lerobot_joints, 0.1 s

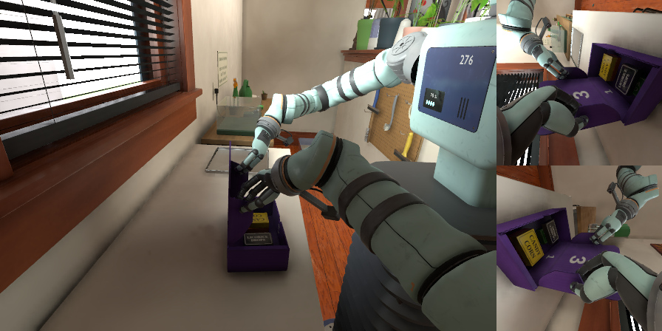R joints 46 51 -52 116 59 -46 -23, 492 -74 148, 66 8 -75, -5 100 6, 0, tips 14 37 101, 18 47 103, 4 49 103. L joints 39 52 -49 126 42 -59 3, 469 105 149, 66 9 -75, -20 98 -6, 0, tips 14 -38 101, 18 -48 103, 4 -49 103. Torso joints 258. Base. Camera 433 537 424, 6 -92 -40, -100 -8 2
{"right_j1.pos": 45.6, "right_j2.pos": 51.3, "right_j3.pos": -51.6, "right_j4.pos": 115.8, "right_j5.pos": 59.2, "right_j6.pos": -46.1, "right_j7.pos": -22.9, "right_grip.pos": 0, "right_thumb_x.pos": 13.7, "right_thumb_y.pos": 36.6, "right_thumb_z.pos": 101.3, "right_index_x.pos": 17.6, "right_index_y.pos": 46.8, "right_index_z.pos": 103.2, "right_middle_x.pos": 3.6, "right_middle_y.pos": 48.8, "right_middle_z.pos": 103.1, "left_j1.pos": 38.8, "left_j2.pos": 52.4, "left_j3.pos": -48.8, "left_j4.pos": 125.8, "left_j5.pos": 42.2, "left_j6.pos": -59.1, "left_j7.pos": 2.9, "left_grip.pos": 0, "left_thumb_x.pos": 14.4, "left_thumb_y.pos": -37.6, "left_thumb_z.pos": 101.0, "left_index_x.pos": 17.5, "left_index_y.pos": -48.1, "left_index_z.pos": 103.2, "left_middle_x.pos": 3.7, "left_middle_y.pos": -49.0, "left_middle_z.pos": 102.9, "t1.pos": 258.2, "forward.pos": 0.0, "left.pos": 0.0, "turn_left.pos": 0.0}

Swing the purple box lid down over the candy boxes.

{"right_j1.pos": 46.8, "right_j2.pos": 53.7, "right_j3.pos": -53.7, "right_j4.pos": 114.2, "right_j5.pos": 65.2, "right_j6.pos": -38.8, "right_j7.pos": -32.3, "right_grip.pos": 0, "right_thumb_x.pos": 15.8, "right_thumb_y.pos": 53.6, "right_thumb_z.pos": 93.3, "right_index_x.pos": 16.6, "right_index_y.pos": 33.8, "right_index_z.pos": 97.2, "right_middle_x.pos": 3.6, "right_middle_y.pos": 45.8, "right_middle_z.pos": 102.0, "left_j1.pos": 38.5, "left_j2.pos": 55.0, "left_j3.pos": -49.2, "left_j4.pos": 125.1, "left_j5.pos": 42.9, "left_j6.pos": -50.9, "left_j7.pos": -2.9, "left_grip.pos": 0, "left_thumb_x.pos": 15.3, "left_thumb_y.pos": -51.6, "left_thumb_z.pos": 94.9, "left_index_x.pos": 17.1, "left_index_y.pos": -37.8, "left_index_z.pos": 99.1, "left_middle_x.pos": 3.7, "left_middle_y.pos": -47.4, "left_middle_z.pos": 102.0, "t1.pos": 258.2, "forward.pos": -0.2, "left.pos": 0.0, "turn_left.pos": 0.0}
